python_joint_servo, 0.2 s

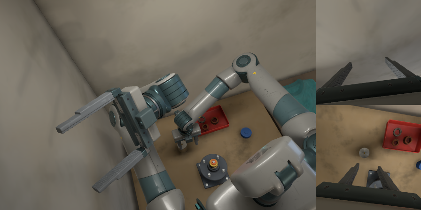R joints 84 13 -111 108 -103 71 -69, 476 13 138, -1 0 -100, -21 -98 0, 71. L joints 91 0 -26 125 -111 -83 -166, 238 323 946, -36 88 30, -60 3 -80, 128. Torso joints 857. Camera -9 212 1379, 53 -12 -84, -45 -88 -16
right.servo_j([1.459, 0.222, -1.932, 1.888, -1.801, 1.245, -1.202])
right.gripper.move(0.071)
left.servo_j([1.587, -0.006, -0.450, 2.188, -1.941, -1.445, -2.897])
left.gripper.move(0.128)
torso.move(0.857)

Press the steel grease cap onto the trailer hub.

right.servo_j([1.415, 0.182, -1.938, 1.721, -1.802, 1.207, -1.315])
